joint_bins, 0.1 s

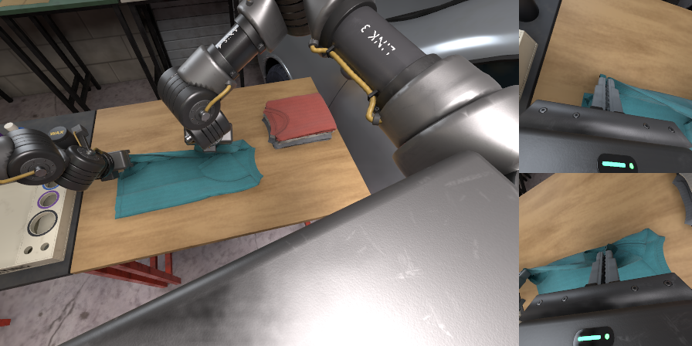R joints 98 3 -120 108 -71 -31 36, 544 -77 109, 53 -6 -85, -30 -95 -12, 3. L joints 89 28 -124 100 -31 -38 -42, 628 179 56, 62 -13 -77, -21 -98 0, 3. Torso joints 755. Base. Head -25 60. Camera 111 -28 634, 45 -21 -87, -42 -91 0

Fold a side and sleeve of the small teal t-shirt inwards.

125 124 126 130 124 124 142 0 122 131 130 130 137 120 119 0 128 128 128 128 128 128
